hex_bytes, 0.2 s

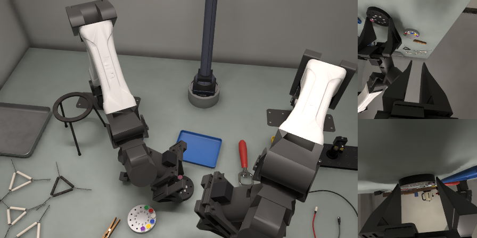R -6 755 402, 76 65 -3, 4 0 100, 75. L 45 620 254, -75 64 19, -27 -3 -96, 22. Camera 769, -1 77 64, 100 1 0

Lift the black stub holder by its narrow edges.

8007FC80180080080035D800800800800800800B40
